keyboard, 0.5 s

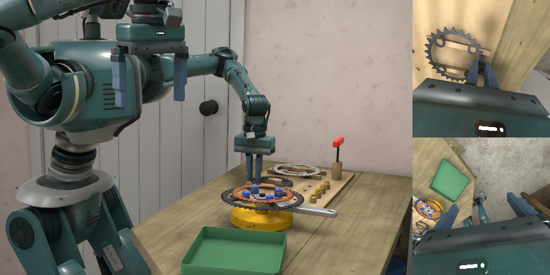R -91 133 996, 0 100 1, -74 0 -67, 110. L 144 453 1675, 1 100 0, -90 1 43, 14. Base. Camera 1339, 0 20 98, 100 -1 0

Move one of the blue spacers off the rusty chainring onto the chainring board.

L> r11 z6
